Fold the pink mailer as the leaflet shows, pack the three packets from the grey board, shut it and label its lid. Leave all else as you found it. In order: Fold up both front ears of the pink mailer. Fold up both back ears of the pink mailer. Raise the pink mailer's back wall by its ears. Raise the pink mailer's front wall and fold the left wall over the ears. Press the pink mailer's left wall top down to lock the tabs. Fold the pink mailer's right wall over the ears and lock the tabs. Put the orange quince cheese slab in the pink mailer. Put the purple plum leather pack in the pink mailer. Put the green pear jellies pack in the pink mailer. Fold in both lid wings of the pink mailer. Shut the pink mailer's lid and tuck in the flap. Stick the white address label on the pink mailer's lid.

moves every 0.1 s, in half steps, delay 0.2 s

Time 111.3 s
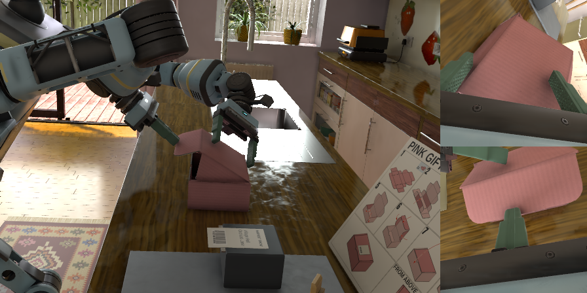C519 R484591519574567504500506400000e476521456 L517596525493555417426442467109e453563605

R540516498e504506487
R542506499
R540502500 L493506497500502502500
R526504498
hold
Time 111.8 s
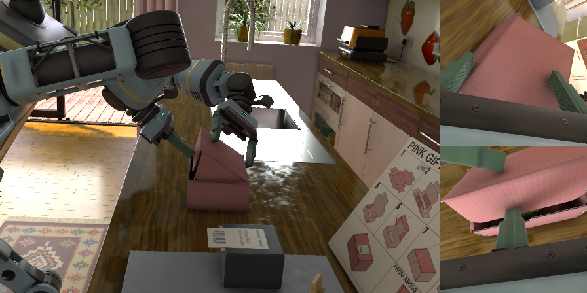C519 R493597519574567504500506400000e478526454 L516596525492555417427440467109e453563605

hold
hold
R500502500 L495512497502504500500
R496504501 L493520497504504497500
R492506501 L493524497505504495500
R492506499 L494522499507506495500
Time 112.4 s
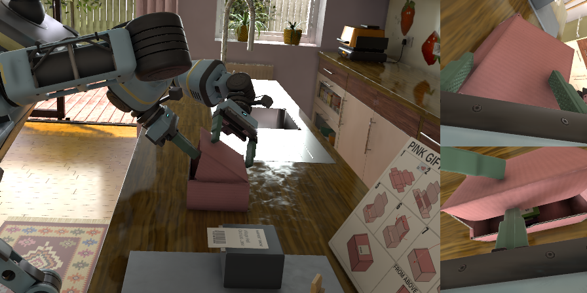C519 R495598519574567504500506400000e478526452 L516596525492555417426441468108e453563605

R492504499 L494522499507508495500
R492502499 L492524499509508493500
R478488501 L492530499513508490500
R462472500e492478511 L490540500518510487500e504488497
R458456488e490466500 L489542498520512487500
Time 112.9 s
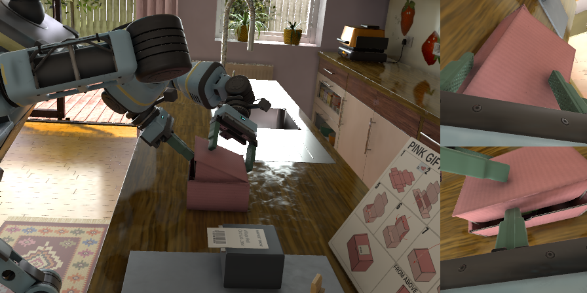C519 R492599519574567504500506400000e478527454 L516600525492560420421447468109e453563605

R466448475e491462481 L492534499520512487500
R480464479e495474481 L496526499515508492500
L500516500510504496500
R502500500 L507490505
L513454508
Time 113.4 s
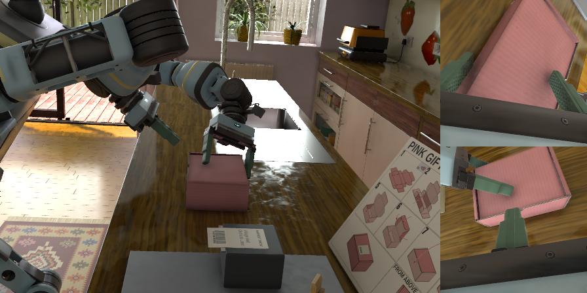C519 R483589516575566504500506400000e476520452 L514607524493571430414460469109e454560604

L514412510
L506402513
L502436512e497462509
L501478504
hold
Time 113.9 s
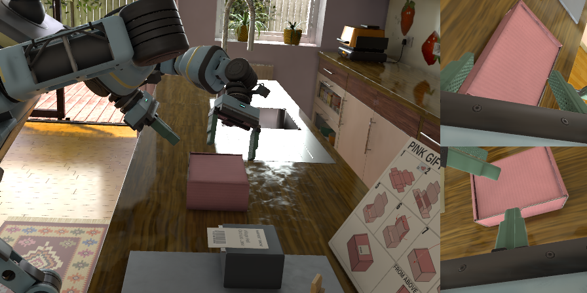C519 R483588515575567504500506400000e476520452 L516592526493573432413462468108e455553604

hold
B499500499
B490500494
B475499484
B461499474
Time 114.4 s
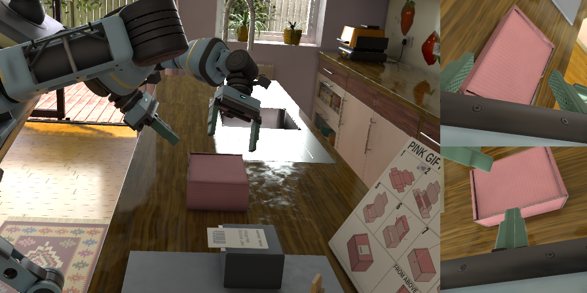C519 R483589515574567504500506400000e476520452 L516590527492573432413461468108e455551604

B454499470
B455499471
B465499478
B482499488
L507504502
